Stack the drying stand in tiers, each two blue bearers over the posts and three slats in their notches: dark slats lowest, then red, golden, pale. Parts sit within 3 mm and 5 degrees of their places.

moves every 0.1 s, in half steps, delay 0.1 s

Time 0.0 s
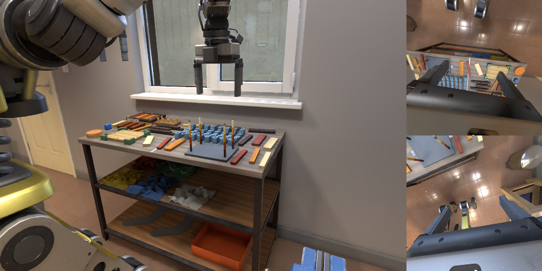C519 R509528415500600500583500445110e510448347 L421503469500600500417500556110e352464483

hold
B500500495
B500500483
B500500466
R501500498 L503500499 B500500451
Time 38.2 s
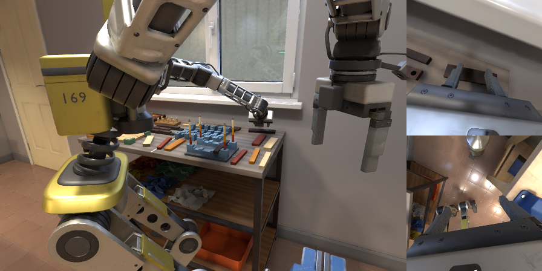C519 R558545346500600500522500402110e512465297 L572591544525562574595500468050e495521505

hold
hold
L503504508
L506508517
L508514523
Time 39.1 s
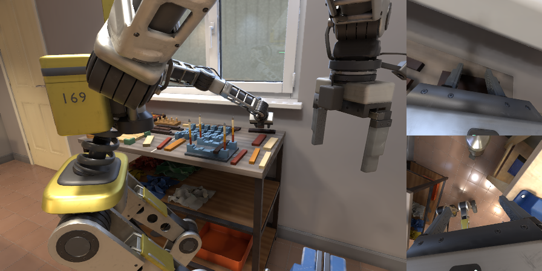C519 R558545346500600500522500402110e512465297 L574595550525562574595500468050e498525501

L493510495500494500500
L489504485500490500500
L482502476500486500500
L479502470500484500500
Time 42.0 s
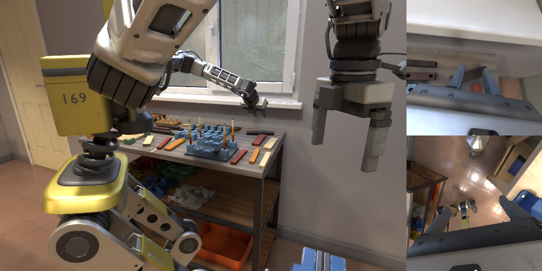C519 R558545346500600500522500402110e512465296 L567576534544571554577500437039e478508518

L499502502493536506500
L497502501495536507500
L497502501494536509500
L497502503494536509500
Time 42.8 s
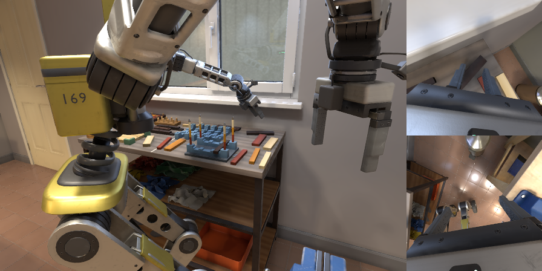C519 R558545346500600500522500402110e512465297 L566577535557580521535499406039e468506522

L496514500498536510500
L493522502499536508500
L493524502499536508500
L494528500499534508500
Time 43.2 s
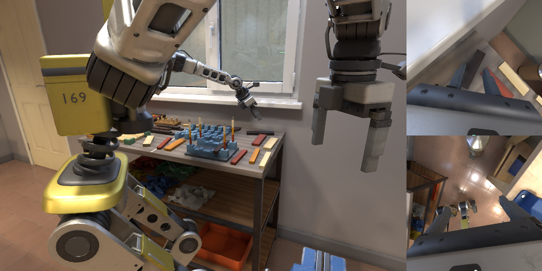C519 R558545346500600500522500402110e512465297 L565580535555584505509500400039e468508522

L496530499500530506500
L496528500500522504500
L497524501501514503500
L498518499501508503500
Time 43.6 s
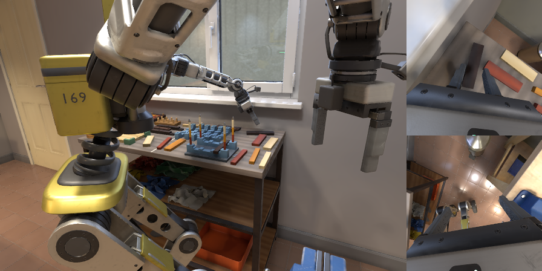C519 R558545346500600500522500402110e512465297 L564586536551586493488499401039e471512521

L500510500
hold
hold
hold
L500512500
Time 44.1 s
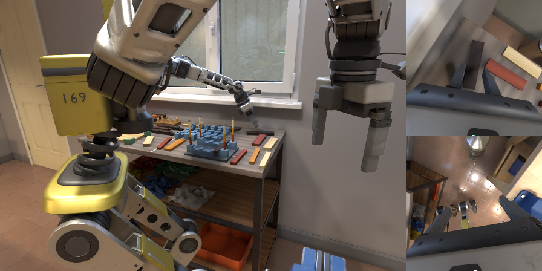C519 R558545346500600500522500402110e512465297 L564588536549587492485499401039e473514520

L500524500
L502536501
L501538503503500499500
L500532500
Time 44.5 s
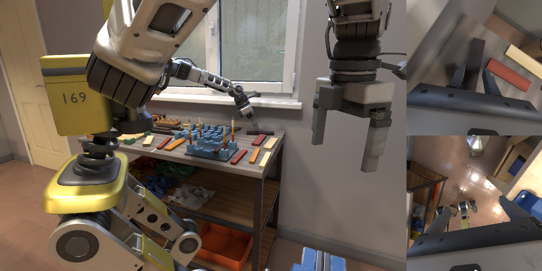C519 R558545346500600500522500402110e512465297 L564593536549587492485499401039e474516519

L500520500500500500500
L500510500
hold
hold
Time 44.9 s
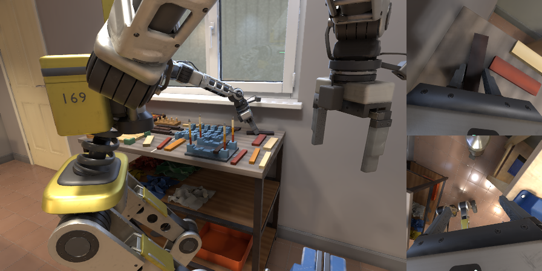C519 R558545346500600500522500402110e512465297 L564598536549587492485500401039e475519518

L500500500500500500461
hold
hold
hold
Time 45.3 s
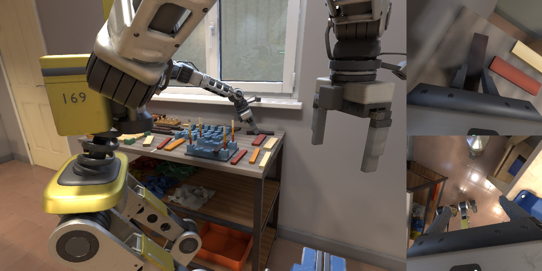C519 R558545346500600500522500402110e512465297 L564598536549587492485500401033e475519518

L500498500
L500488500
L498474499500502500500
L492452493500508500500
L486430486500514500500
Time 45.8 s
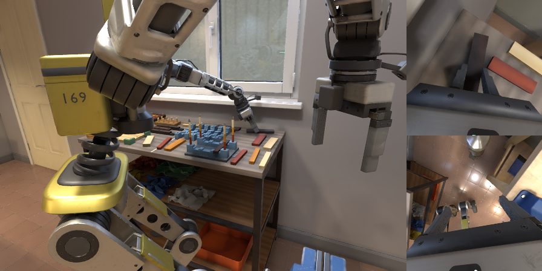C519 R558545346500600500522500402110e512465297 L564594535549587492483500401033e475517519

L478414479500522500500
L472404472498528499500
L468400468498534499500
L465402465500536500500
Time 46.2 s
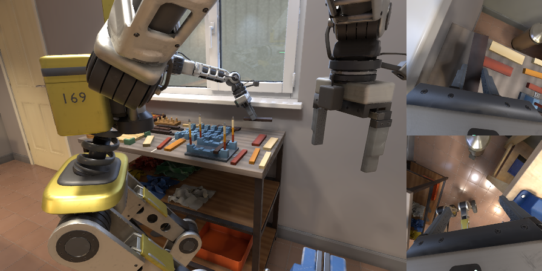C519 R558545346500600500522500402110e512465297 L559575530547587483467500406033e466510523

Re499500502 L465408465500536500500e467470508
L463418464500538500500
L463440464497538501500
L463460464497538501500
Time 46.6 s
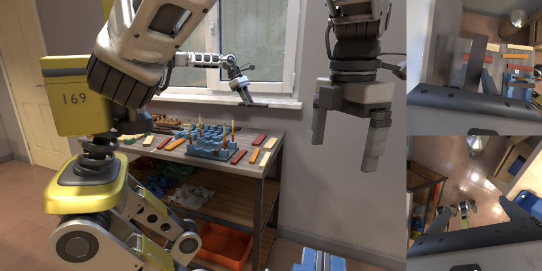C519 R558545346500600500522500402110e512465297 L551557523541587472442501418033e458504525

L462480466500538500500
L460492465500538500500
L460500465500538500500
L460500465500538500500
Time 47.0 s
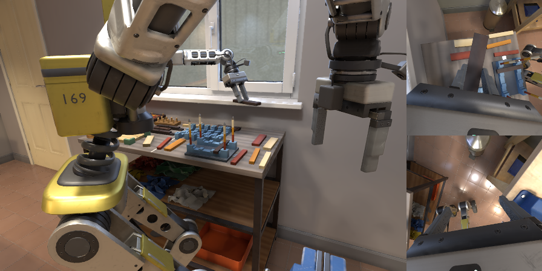C519 R558545346500600500522500402110e512465297 L542553515531587461422500438033e454504525

L460498465500538500500
L460500465499536502500
L459500467497536501500
L459500467497538501500
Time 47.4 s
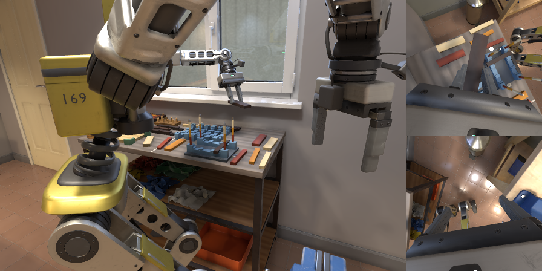C519 R558545346500600500522500402110e512465297 L534553508519587454408500462033e451504525

L459500467500538500500
L461500468500538500500
L459502467500538500500
L459506467500536500500
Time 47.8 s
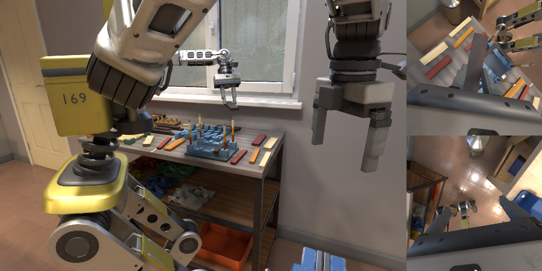C519 R558545346500600500522500402110e512465297 L525553501506587450401500489033e450504526

L459512469500536500500
L460516469499538502500
L460518469499538502500
L460520469500536500500
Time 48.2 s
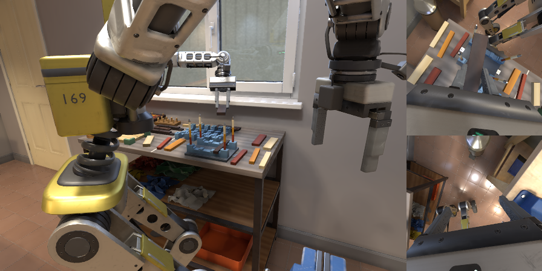C519 R558545346500600500522500402110e512465297 L516556493491587451402500517033e449505526

L462526472500534500500
L466532476499530502500
L475546482499524502500e508502501
Re501506496 L484562487500516500500e509502499
